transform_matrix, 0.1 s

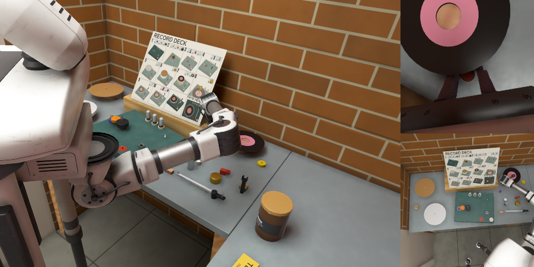R 729 398 18, 40 -6 -92, -15 -99 0, 34. Base. Camera 340 -595 719, 23 82 -52, 97 -22 8
matrix: 0.904 -0.152 0.398 0.729 -0.140 -0.988 -0.061 0.398 0.403 -0.001 -0.915 0.018; gripper: 0.034
base: 0.000 0.000 0.000

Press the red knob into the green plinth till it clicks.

matrix: 0.904 -0.153 0.399 0.730 -0.140 -0.988 -0.061 0.398 0.403 -0.001 -0.915 0.018; gripper: 0.000
